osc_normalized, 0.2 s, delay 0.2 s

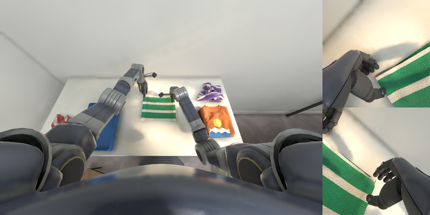R 541 -81 69, 1 0 -100, 100 5 1, 46, tips 15 17 124, 21 77 125, 4 77 125, -13 78 121, -28 80 109. L 598 129 35, -54 2 -84, -84 3 54, 47, tips 15 -16 124, 21 -78 125, 4 -78 125, -13 -77 121, -28 -79 109. Base. Head 0 62. Camera 99 0 746, 47 0 -88, 0 -100 0

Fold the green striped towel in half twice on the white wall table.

[-0.001, -0.001, 0.004, 0.000, 0.000, 0.000, 0.05, 0.000, 0.000, 0.000, 0.000, 0.000, 0.000, 0.000, 0.000, 0.000, 0.000, 0.000, 0.000, 0.000, 0.000, 0.000, 0.001, -0.002, 0.003, 0.000, 0.000, 0.000, 0.03, 0.000, 0.000, 0.000, 0.000, 0.000, 0.000, 0.000, 0.000, 0.000, 0.000, 0.000, 0.000, 0.000, 0.000, 0.000, 0.000, 0.000, 0.000, 0.000, 0.000]
